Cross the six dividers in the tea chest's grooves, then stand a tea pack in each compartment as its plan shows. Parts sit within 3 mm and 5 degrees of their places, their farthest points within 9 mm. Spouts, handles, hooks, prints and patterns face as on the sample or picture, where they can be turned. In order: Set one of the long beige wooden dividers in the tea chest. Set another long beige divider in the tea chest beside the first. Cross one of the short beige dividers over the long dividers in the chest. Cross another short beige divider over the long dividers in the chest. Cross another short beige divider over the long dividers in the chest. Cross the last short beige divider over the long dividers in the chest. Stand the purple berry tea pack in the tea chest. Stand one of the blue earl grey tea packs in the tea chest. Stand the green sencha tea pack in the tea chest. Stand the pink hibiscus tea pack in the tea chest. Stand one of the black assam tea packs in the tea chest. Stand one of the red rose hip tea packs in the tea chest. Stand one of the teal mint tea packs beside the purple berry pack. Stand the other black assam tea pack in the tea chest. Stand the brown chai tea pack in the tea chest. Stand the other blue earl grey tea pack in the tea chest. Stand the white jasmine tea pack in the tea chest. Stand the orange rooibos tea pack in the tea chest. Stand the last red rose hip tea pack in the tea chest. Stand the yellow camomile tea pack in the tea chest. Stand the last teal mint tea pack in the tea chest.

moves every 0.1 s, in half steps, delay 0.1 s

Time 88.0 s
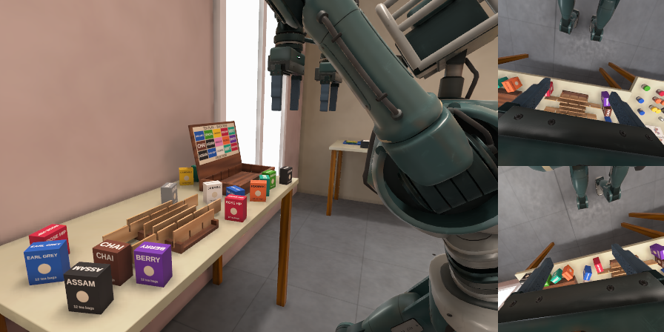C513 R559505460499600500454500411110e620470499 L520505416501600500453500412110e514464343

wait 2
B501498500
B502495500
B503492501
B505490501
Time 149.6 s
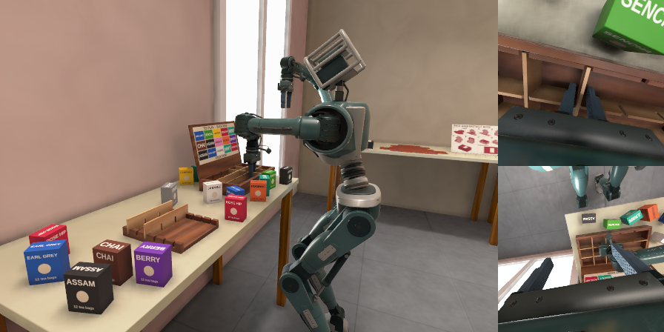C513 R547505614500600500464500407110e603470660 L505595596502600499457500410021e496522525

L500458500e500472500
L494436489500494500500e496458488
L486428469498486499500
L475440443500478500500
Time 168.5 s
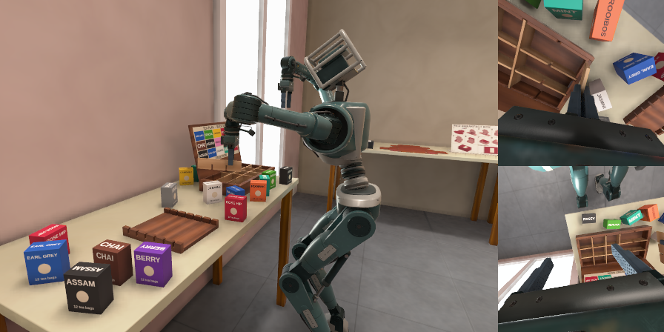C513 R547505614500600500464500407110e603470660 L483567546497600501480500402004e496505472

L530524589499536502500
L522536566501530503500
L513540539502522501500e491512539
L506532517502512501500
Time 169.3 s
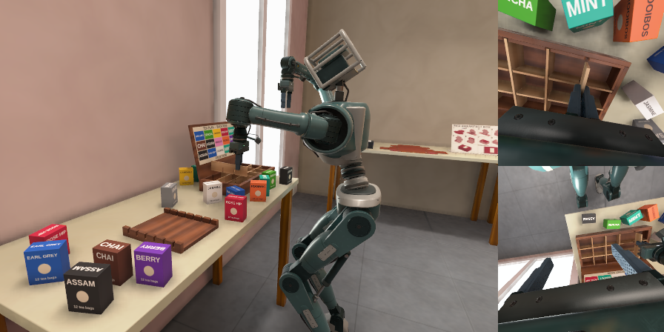C513 R547505614500600500464500407110e603470660 L488577561497600502457500410004e492508487

hold
L501510496500500504500
L502522494502500507500
L504526495503500508500
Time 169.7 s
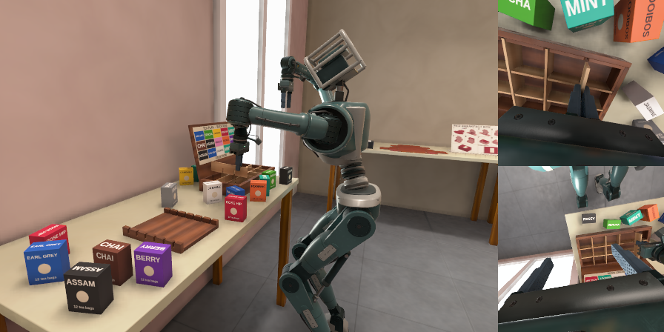C513 R547505614500600500464500407110e603470660 L488579560494600502457499410004e492509486

L503522499
L504516500
L503514497
L503512497499500497500
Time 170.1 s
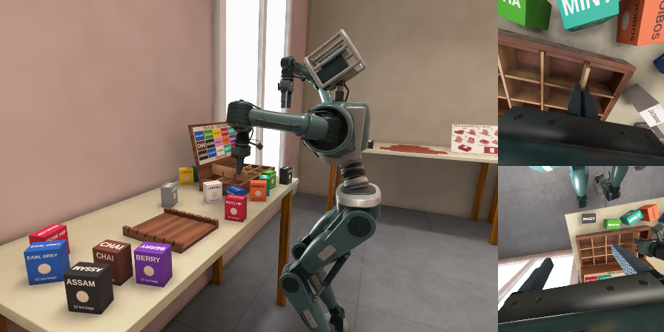C513 R547505614500600500464500407110e603470660 L489582560492600503457500410004e492511485

L501510498498500495500
L501512498495500492500
L499514497495500490500
L498520499495500490500
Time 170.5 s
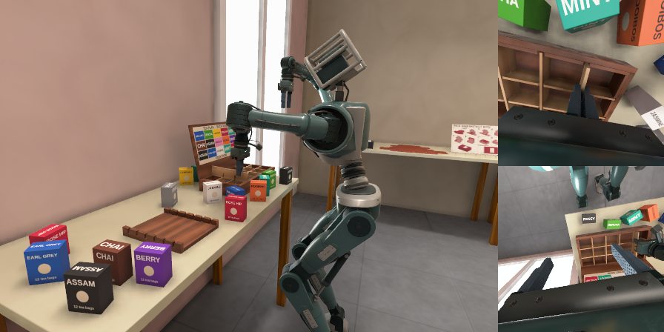C513 R547505614499600500464500407110e603470660 L489584560496600502457500410004e491512486

L498526499495500492500
L498530499494498493500
L498532499496498494500
L498534499
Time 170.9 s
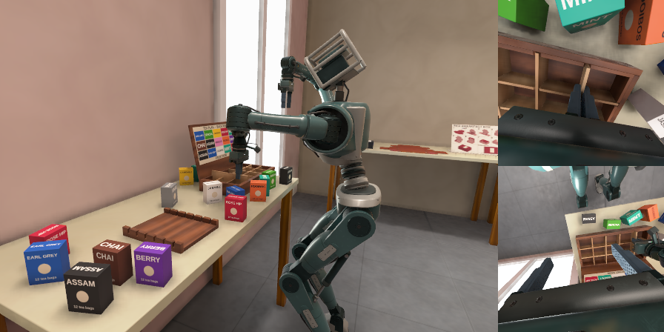C513 R547505614499600500464500407110e603470660 L489589560500600499457499410004e491515488

L498534499498500495500
L499530497
L498524499
L498518499
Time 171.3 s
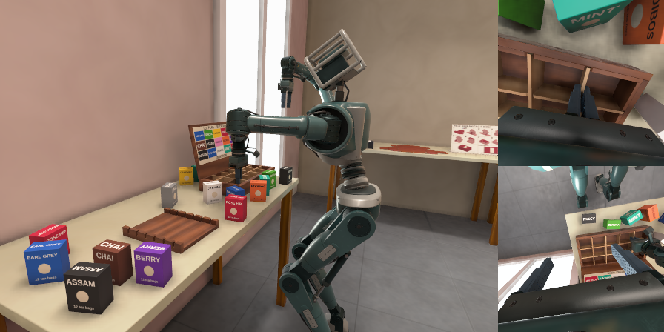C513 R547504614499600500464500407110e603470660 L489593560501600499457500410004e491517489

hold
hold
L498520499
L498522499
L498524499
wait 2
L498524499499500497517
hold
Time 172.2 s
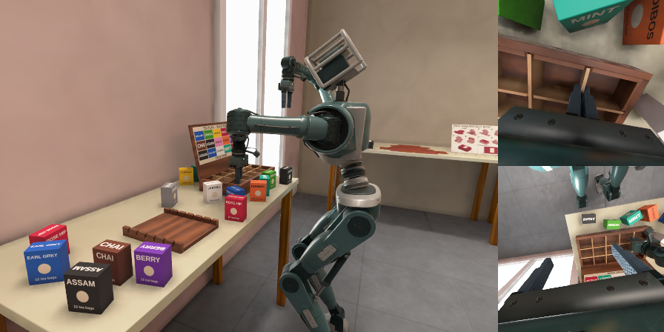C513 R547505614499600500464500407110e603470660 L489593560501600499457499410004e491518489

L498520499
hold
hold
hold
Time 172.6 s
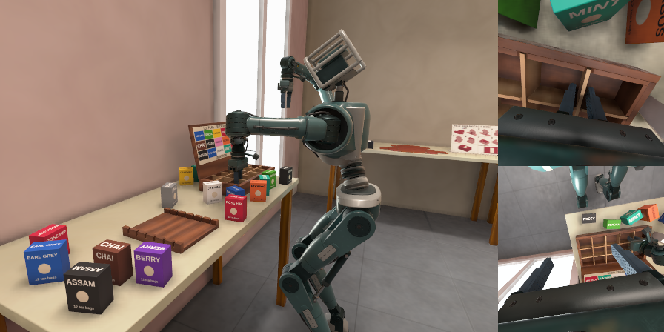C513 R547504614499600500464500407110e603470660 L488596560502600498457499410021e490519490

L500484500
L500456500
L499432497501494503500
L497422490501486503500e506454483
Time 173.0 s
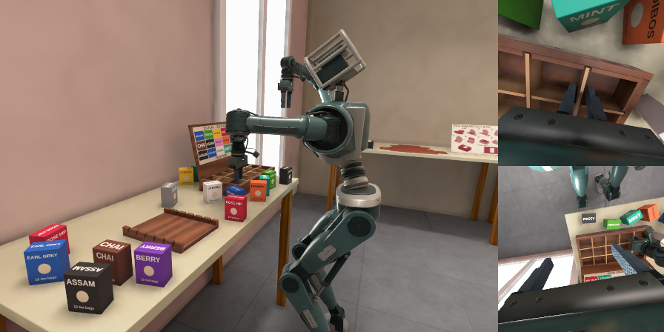C513 R547505614500600500464500407110e603470660 L488590560502600499457500410021e491515488

L495430479501476503539
L490448460500468504500
L490468460500472504500
L495486479499486502500
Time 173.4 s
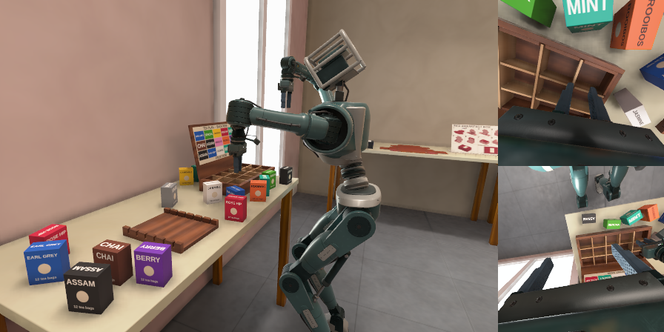C513 R547505614500600500464500407110e603470660 L487576554499600500475499403038e493508480

hold
hold
L500502500
hold
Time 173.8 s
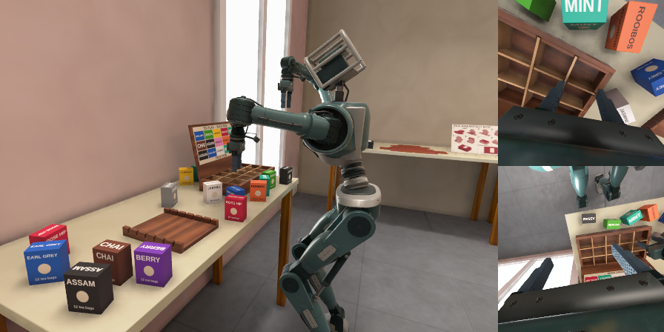C513 R547505614500600500464500407110e603470660 L486575553498600499479499402060e493508480

hold
hold
L493494474501484503500
L485488445502468505500
L482486431504462506500
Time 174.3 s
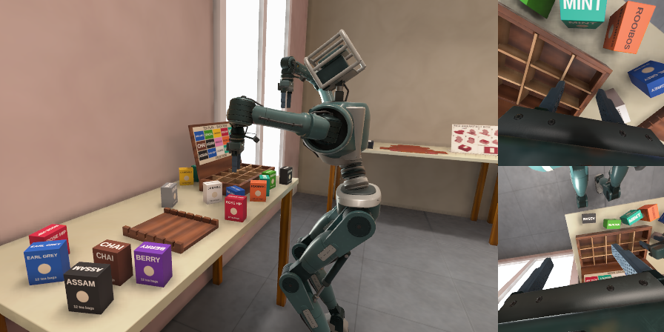C513 R547505614500600500464500407110e603470660 L485574547496600500490499401060e494507474

L483490432502462505500
L483494432502462505500
L481498433504464506500
L481498433504464506500e533504438
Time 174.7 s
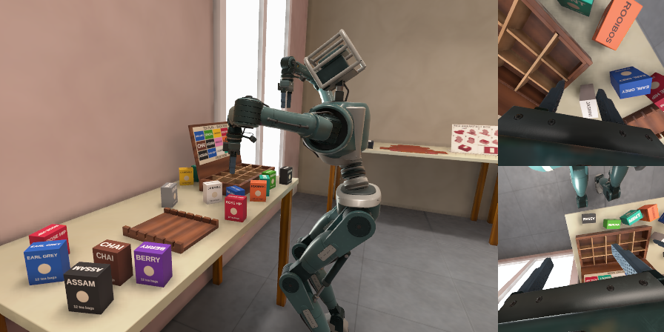C513 R547505614500600500464500407110e603470660 L481573532492600501518502402060e500508459

L483500432504462506500e536504441
L483500433504462506500e537510443
L483500433505464504500e540510447
L483500432505464504500
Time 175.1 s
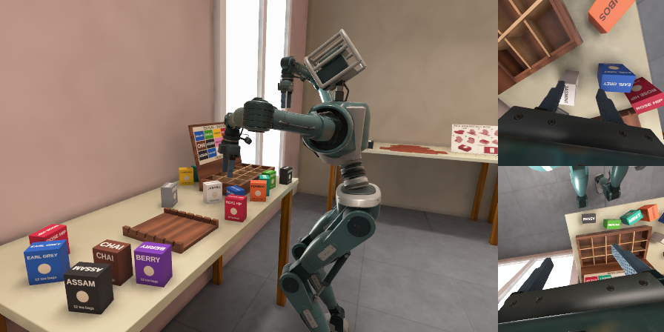C513 R547505614500600500464500407110e603470660 L477573518488599502544507410060e508510447

L483500432505462504500
L481500433507462505500
L481500433507464505500
L483500433507464505500
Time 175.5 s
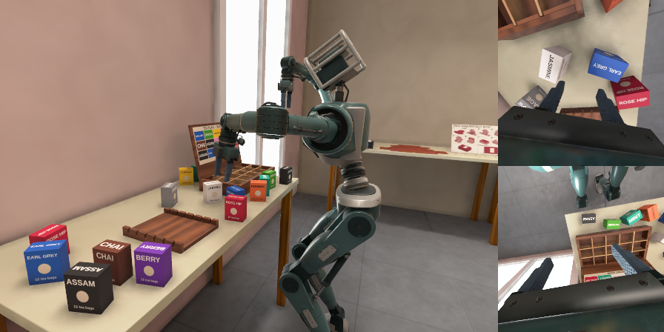C513 R547505614500600500464500407110e603470660 L473573503484599503566513426060e517514436

L483500432507462505500
L483498433507464505500
L481498433509464505500
L481500433509464505500
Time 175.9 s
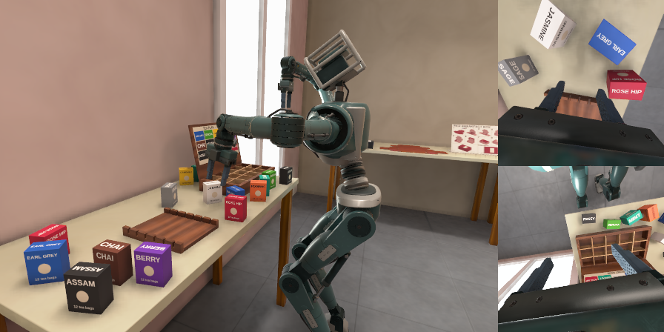C513 R547505614500600500464500407110e603470660 L469572489479598504583519448060e527518429

L483500432509464505500
L483500432509464505500
L483500432511462504500
L483498433511464504500
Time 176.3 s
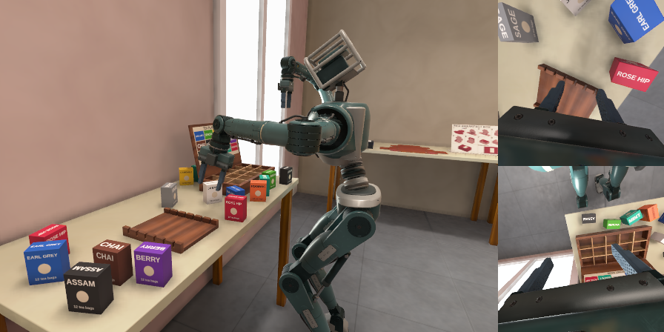C513 R547505614500600500464500407110e603470660 L466572474475597504593525474060e536522424

L481498433511464504500
L483500433511464504500
L483500432511464504500
L483500433511466504500
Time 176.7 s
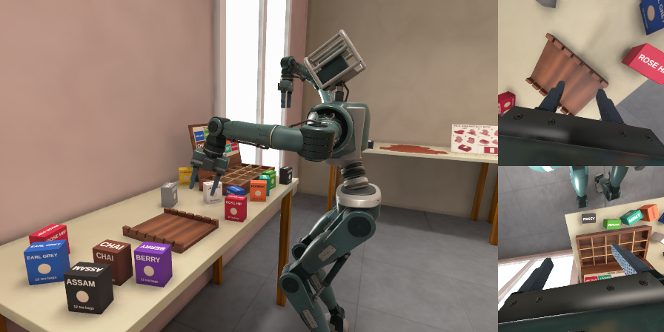C513 R547505614500600500464500407110e603470660 L462572460471595505596529502060e543524421

L483500433511464504500
L483498433513464505500
L482498431514464503500e516512498
L483498433514466503500e511510498
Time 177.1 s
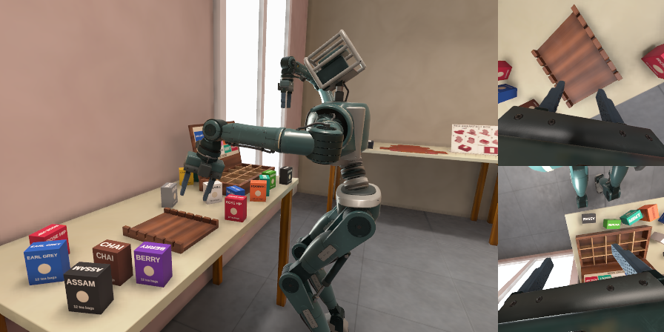C513 R547505614499600500464500407110e603470660 L458572445467594506590530530060e547526420

L481498433513466505500e511508498
L483500432514466503500e509508499
L483500433514466503500e500504500
L483498433516466504500
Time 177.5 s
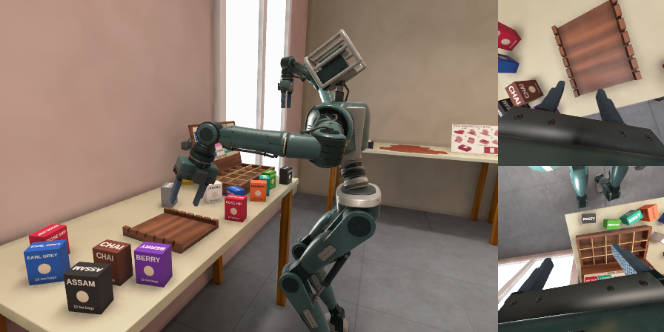C513 R547505614499600500464500407110e603470660 L454572431463593507579527555060e548527420

L483498433516466504500
L483498433516466504500
L483500433516466504500
L483500432516466504500
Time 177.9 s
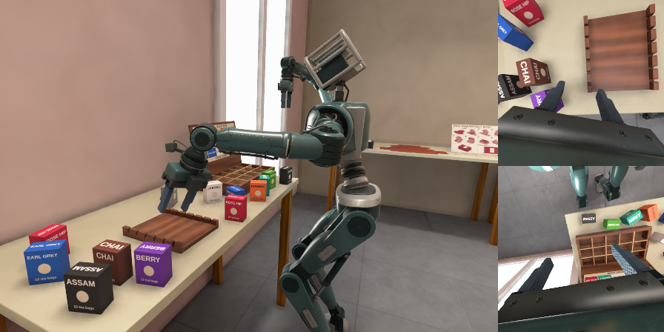C513 R547505614500600500464500407110e603470660 L450572416459591508561521577060e547526420

L483500433516466502500
L483500433516466502500
L483502433516466504500
L482506431518466505500
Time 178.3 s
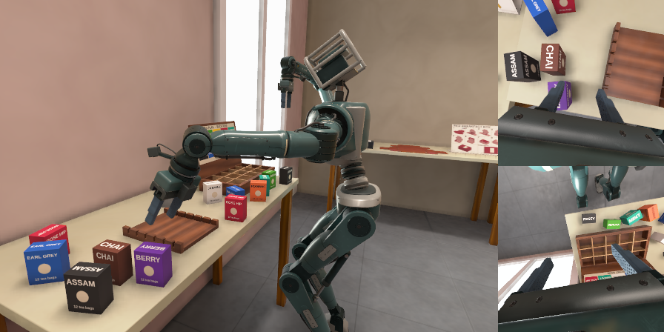C513 R547505614500600500464500407110e603470660 L447572402455589508539511591060e542524422

L482510435518468503500
L487516450515474501500
L492522465510482502500
L495518479506490502500
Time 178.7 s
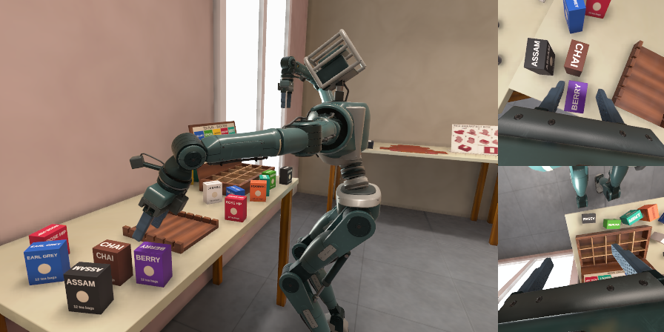C513 R547505614499600500464500407110e603470660 L444575391452587509521501598060e533521425

hold
L500502500
hold
hold
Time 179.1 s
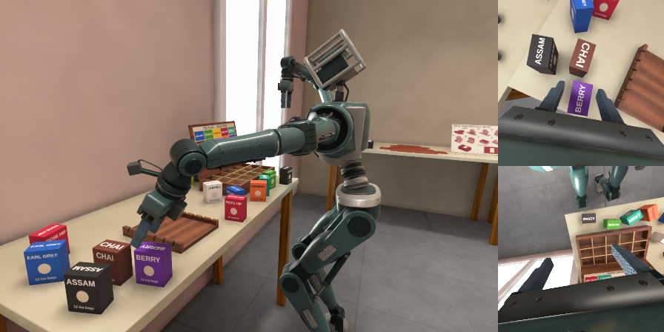C513 R547505614499600500464500407110e603470660 L444576390451587509519500598060e532521426

L506504500498500499500
L514508503
L516510504
L511512504
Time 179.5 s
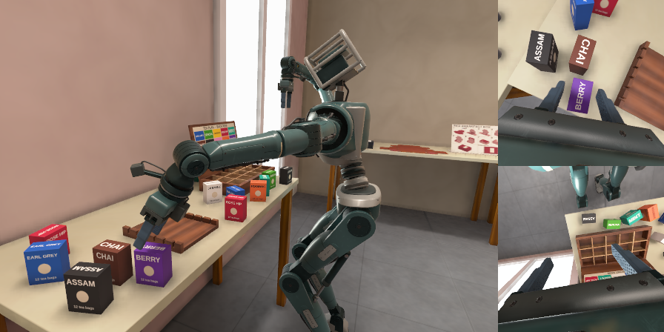C513 R547505614500600500464500407110e603470660 L446578390452587508519501598060e536522424

L507516503
L504520501498500499500
L503526499
L500532500
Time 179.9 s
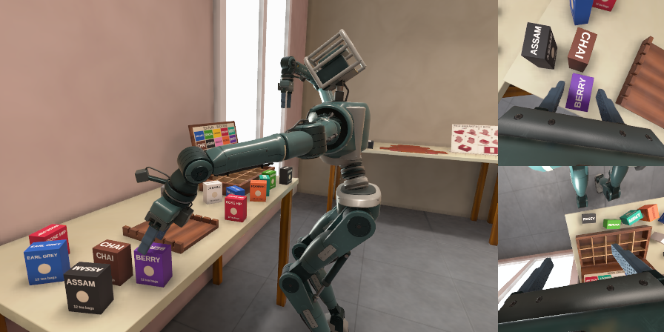C513 R547505614500600500464500407110e603470660 L447582391452587508519502598060e537523424

L500528500
L500522500
L500512500
hold
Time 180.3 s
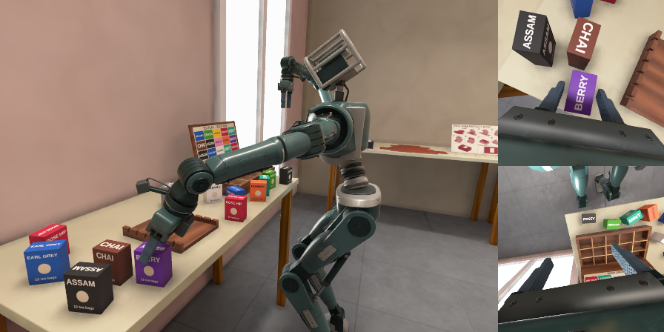C513 R547505614500600500464500407110e603470660 L447587390452587508519502598060e536523424

hold
L500500500500500500482
hold
hold
hold
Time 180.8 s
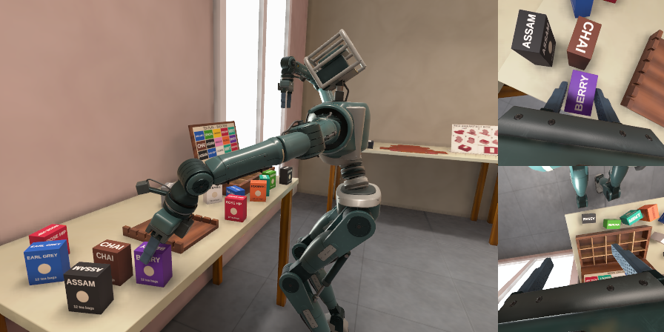C513 R547505614500600500464500407110e603470660 L447587390452587508519502598043e536523424

L500496500
L500472500500504500500
L502452501
L502462501498502499500
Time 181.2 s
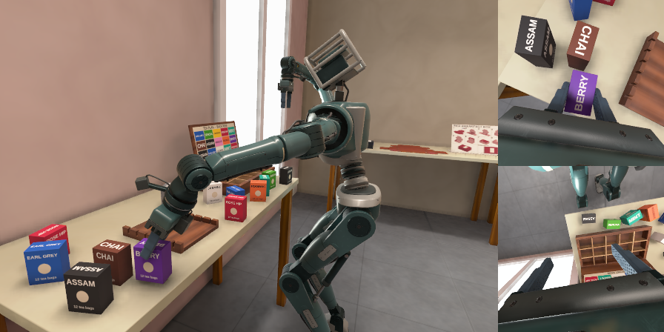C513 R547505614500600500464500407110e603470660 L447582391452587509521502598043e537523424

hold
hold
hold
hold
hold
